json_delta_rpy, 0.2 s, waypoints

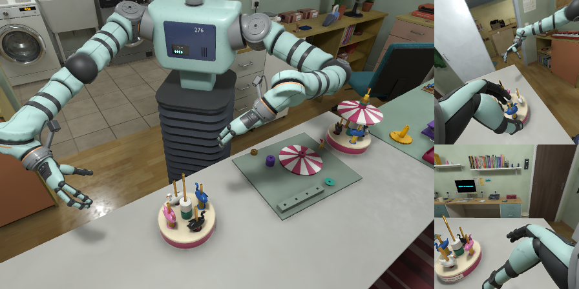R 645 -120 200, -35 62 -70, 88 47 -2, 81, tips 13 -10 103, 18 89 104, 3 90 105. L 455 206 264, -27 -36 -89, -81 58 1, 42, tips 13 -12 105, 20 -67 106, 5 -67 105. Base. Camera 1002 263 711, -75 -12 -65, -18 98 2

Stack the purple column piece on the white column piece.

{"right": {"position": {"x": 0.2, "y": -0.1, "z": -0.1}, "thumb": {"thumb_x": -0.2, "thumb_y": 0.1, "thumb_z": 0.0}, "index": {"index_x": 0.0, "index_y": -0.1, "index_z": 0.0}, "middle": {"middle_x": 0.0, "middle_y": -0.1, "middle_z": 0.0}}, "left": {"position": {"x": -42.3, "y": 34.5, "z": -3.0}, "rotation": {"roll": -0.4, "pitch": 0.4, "yaw": -1.8}, "thumb": {"thumb_x": 0.0, "thumb_y": 0.2, "thumb_z": 0.0}, "index": {"index_x": 0.0, "index_y": 0.6, "index_z": 0.0}, "middle": {"middle_x": -0.1, "middle_y": 0.0, "middle_z": -0.1}}, "base": {"forward": 0.0, "left": -0.1, "turn_left": 0.0}}
